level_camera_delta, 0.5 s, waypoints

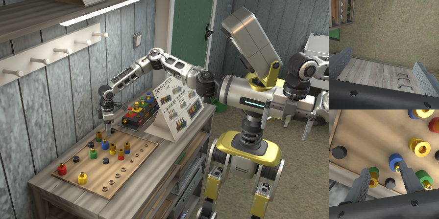R -225 941 1365, 0 100 0, 29 0 -96, 52. L 392 546 836, 0 100 0, 90 0 -44, 110. Base. Camera 1857, 3 51 86, 100 -6 0

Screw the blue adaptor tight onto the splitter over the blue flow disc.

R489503470500500500500 L500500500 B500500500
